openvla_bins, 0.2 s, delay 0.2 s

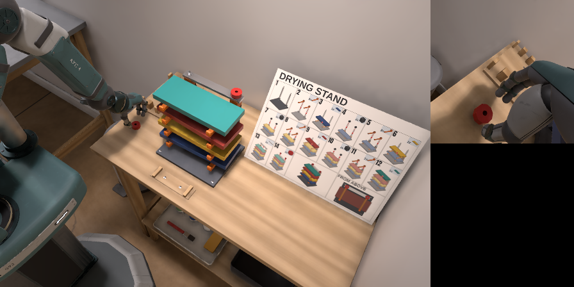R -270 -84 1107, -1 61 79, 45 -70 55, 47, tips 15 16 124, 23 77 125, 6 78 125. Base. Camera 874, 1 -61 -79

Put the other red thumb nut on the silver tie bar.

127 132 134 128 128 128 126 128 128 128 128 128 128 128 128 128 128 128 128
